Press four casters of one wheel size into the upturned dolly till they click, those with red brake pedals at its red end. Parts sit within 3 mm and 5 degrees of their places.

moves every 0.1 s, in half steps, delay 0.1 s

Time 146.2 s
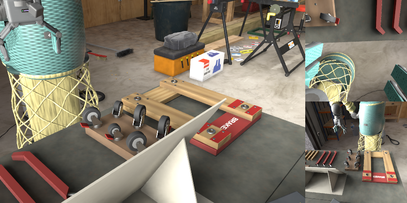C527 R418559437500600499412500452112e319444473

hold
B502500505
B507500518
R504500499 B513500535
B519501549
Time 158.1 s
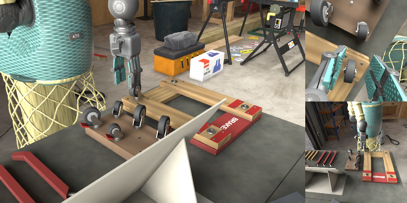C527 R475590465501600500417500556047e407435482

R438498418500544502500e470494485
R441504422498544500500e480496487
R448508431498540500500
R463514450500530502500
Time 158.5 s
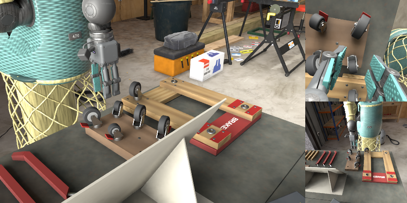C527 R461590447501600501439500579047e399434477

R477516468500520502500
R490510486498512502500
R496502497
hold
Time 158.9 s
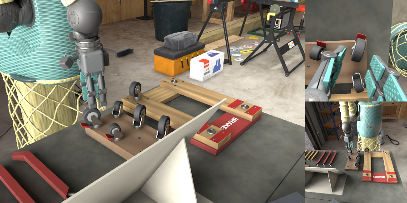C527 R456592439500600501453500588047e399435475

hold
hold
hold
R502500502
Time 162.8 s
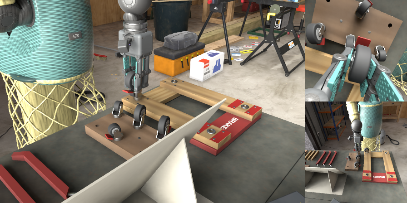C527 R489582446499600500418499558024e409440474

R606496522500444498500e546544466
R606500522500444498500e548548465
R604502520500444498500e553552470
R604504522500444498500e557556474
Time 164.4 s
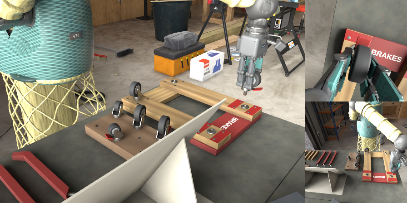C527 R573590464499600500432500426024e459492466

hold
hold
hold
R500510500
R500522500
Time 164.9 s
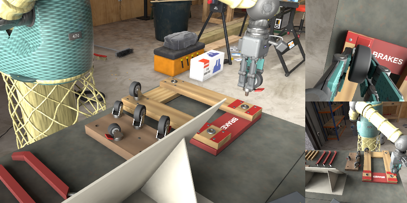C527 R573590464500600500432500426024e460493466

R500530500502500498500
R500530500
R500526500e503518490
R500524500
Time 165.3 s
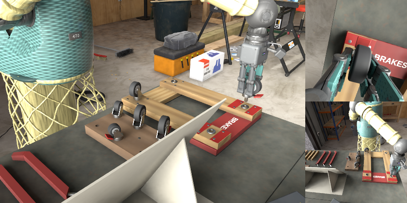C527 R573596464500600501432501426024e461496465

R500522500
R500518500
R500520502
R500524502
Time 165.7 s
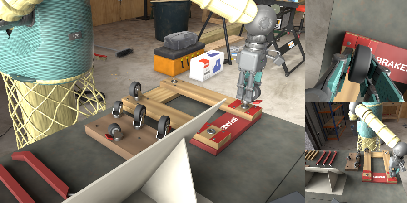C527 R573601464500600501432501426024e462499464

R500524500
R500526500
R500530502
R500536502
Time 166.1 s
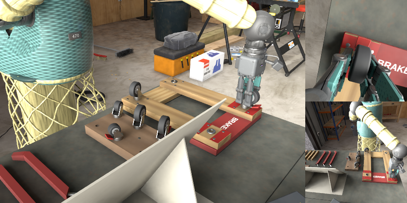C527 R573604464501600500432501426024e463500464

hold
hold
hold
R500522502
R500510502
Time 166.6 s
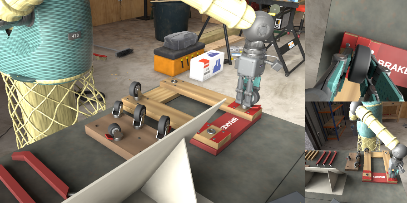C527 R573605464501600501432501426024e463501464

R500502502
R500496502
hold
hold
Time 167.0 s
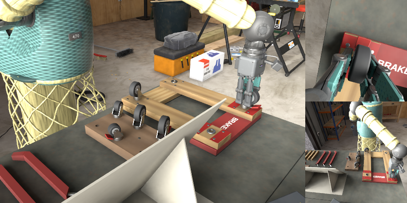C527 R573605464501600501432501426024e462500465

R500496502500498502510
hold
hold
hold
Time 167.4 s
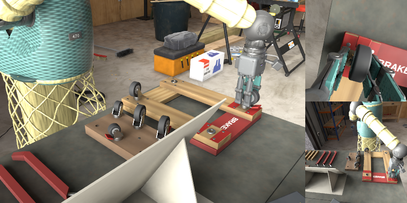C527 R573604464501600500433501426035e462499465

hold
hold
hold
R500476500500500500512
R500450500e488480496
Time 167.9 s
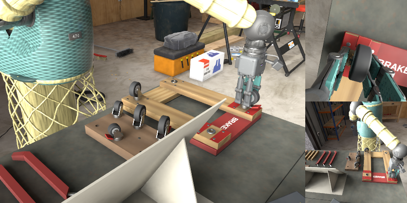C527 R573604464500600500433501426035e462500465

R496434499
R489434494500496500500
R467444479500484500500
R439458462500470500500
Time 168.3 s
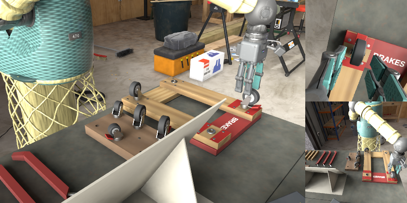C527 R572592464501600500434501425047e459493464

R418472451500452500500
R413484448500436500500e421470423
R411494448500428502500e418486417
R409500446502422502500
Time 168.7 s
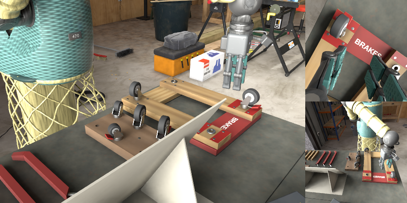C527 R556585454501600500464500407047e444483452

R409502446502420500500
R409504446500422500500
R411508448500422502500e414512428
R411510448500420502500
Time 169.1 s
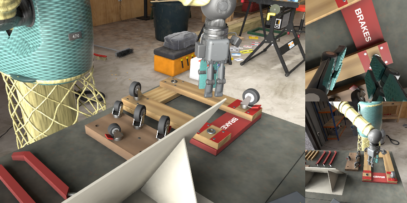C527 R536585442501600500523500403047e425482435

R411514446500422500500
R413514448502424500500e410526440
R418516453502430502500e417528447
R427520459500442502500e430526457
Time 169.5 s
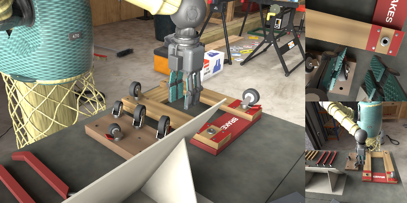C527 R517588430501600500574499433047e405486420

R448520472500460500500
R468518483500476500500
R485510492500488502500
hold
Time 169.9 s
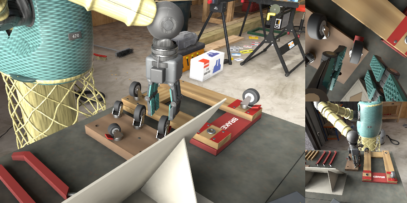C527 R504592423501600501592499460047e392491413

hold
hold
hold
R502518500
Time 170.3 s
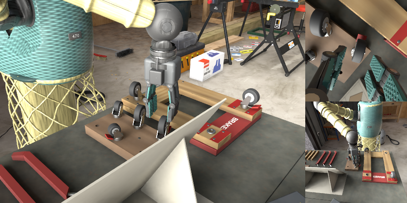C527 R504593422500600500592500462047e392491413

R502536500
R502548500498502500500
R500550500e511522494
R498546502
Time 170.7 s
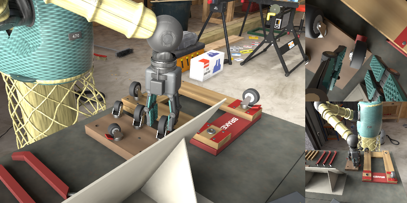C527 R504601422500600500592500461047e395493412

R500538500
R502524500
R500514502
R500506502
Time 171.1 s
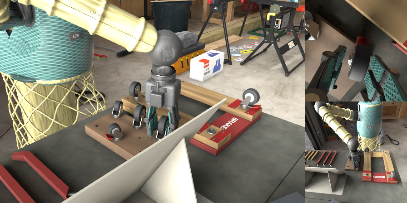C527 R504608422500600500592500461047e397497411

hold
hold
R500498500500500500460
R500500500500500500460
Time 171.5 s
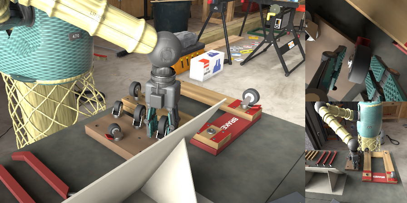C527 R504609422500600500592500461046e397498411

R500500500500500500460
R500500500500500500475
hold
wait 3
R500482502
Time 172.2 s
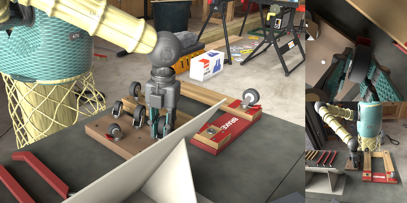C527 R504609422500600500592500461024e397498411

R502462500
R512446502e495484505
R527440506e509486509
R555444508
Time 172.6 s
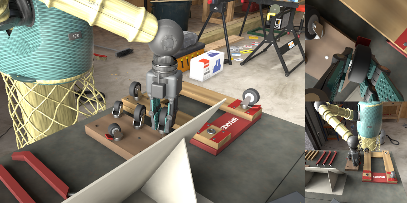C527 R506600422500600500592500461024e396495412

R579450510
R591462512
R595470512e578512530
R589480512
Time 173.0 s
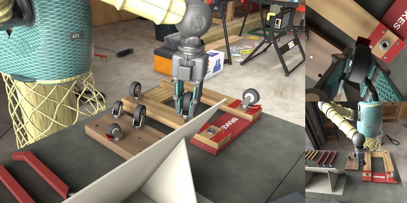C527 R523590425499600500592500461024e408493418

R579492510
R557500509
R534508505
R514506502
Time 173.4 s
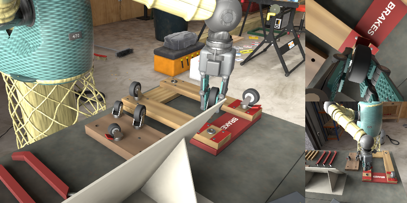C527 R539589427500600500592500461024e422497424

R504502501
hold
hold
R500512502
R500524502
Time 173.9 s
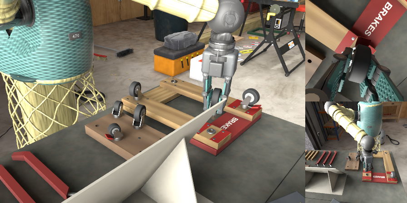C527 R540589427500600500592500461024e424498425

R500532502
R498532502e505520493
R498528502
R500522500
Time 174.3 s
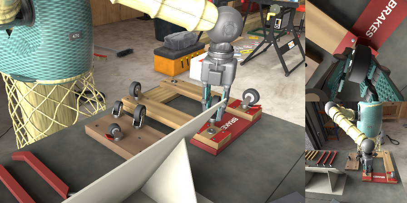C527 R540596427500600500592500461024e425501424

R500520502
R500520502
R500520500
R500522500
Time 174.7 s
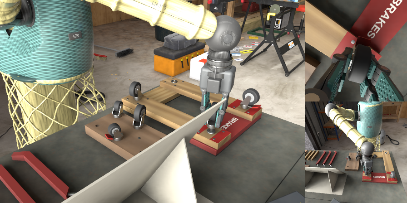C527 R539601427500600500592500461025e426503424

R500524502
R500524502
R500530500
R500536500
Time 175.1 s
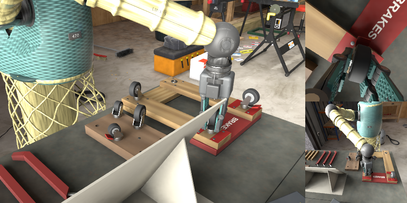C527 R539604427501600500592499461024e427504423

R500538500e505522495
hold
hold
hold
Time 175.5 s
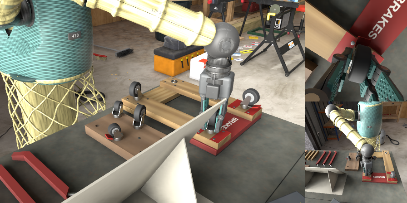C527 R539604427501600500592499461024e427505423

R500522502
R500510502
R500502502
R500498502
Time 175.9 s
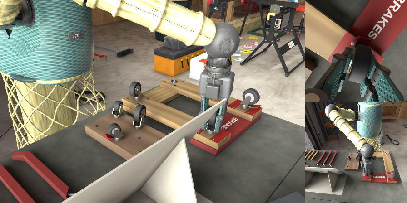C527 R539604427501600500592499461024e427505423

R500496502
hold
hold
R500496502502500502510
hold
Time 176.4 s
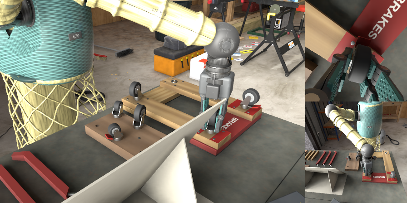C527 R539604427500600500592499461025e427504423

hold
R500502500500500500500
hold
R500500500
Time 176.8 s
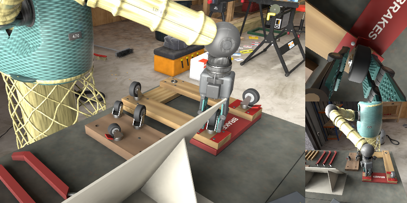C527 R539604427500600500592500461035e427504424

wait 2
R500476500500500500512
R500452500
R498434502e486474502
R489432504e478472499
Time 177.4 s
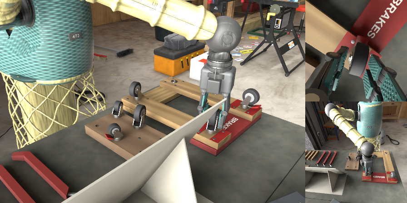C527 R539599427500600500592500461047e426502424

R465440507
R437454513
R416472518
R406488520e417466475
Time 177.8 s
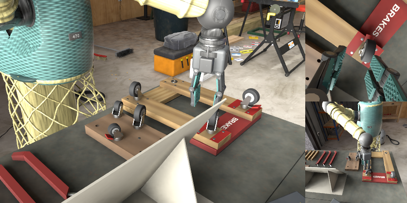C527 R532586429500600500592500461047e417493423

R402500521e415476473
R402506521e416480477
R399510523e418482479
R402516521502498502500e422486482
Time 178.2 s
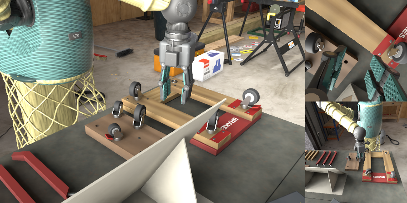C527 R511585433501600500592499461047e398486417

R412520519e432492484
R425524517e443498487
R447522514e461502490
R466520509
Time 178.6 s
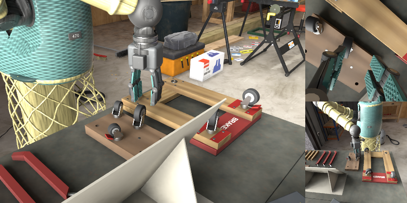C527 R491589437501600500592499462047e383484414

R485512504
hold
R500500500500500500500
hold
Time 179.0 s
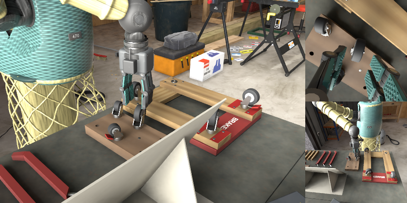C527 R487592438500600500592500462047e380485413

R500502500
R502518502
R502536502
R500548500
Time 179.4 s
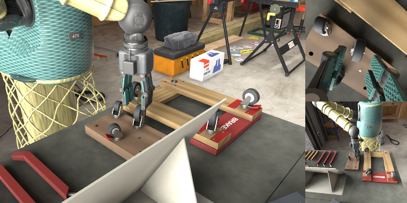C527 R487594438500600500592500462047e381485413

R500552500e518524491
R500548502e516524490
R500538500e513518494
R500526500e509512497
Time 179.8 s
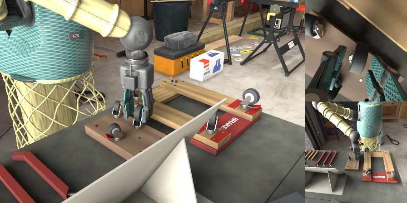C527 R487605438500600500592500462047e385490411

R500514500e504506499
Re502502500
R500500502
R500500502500502500460
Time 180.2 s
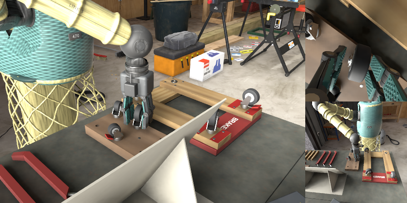C527 R487609438500600500592500462047e386491411

R500500500500502500460
R500502500500500500460
R500500500500500500472
hold
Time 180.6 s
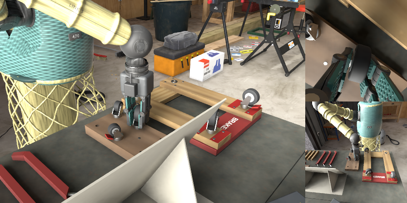C527 R487609438500600500592500461025e386491411

hold
R500482500
R502462502
R504452513e491480507
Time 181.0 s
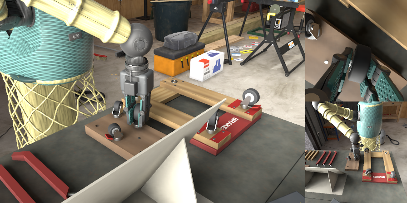C527 R487606438500600500592500461024e385491411

R510454528e500480510
R522460552e523476520
R533464574e542472527
R537470589e556472533
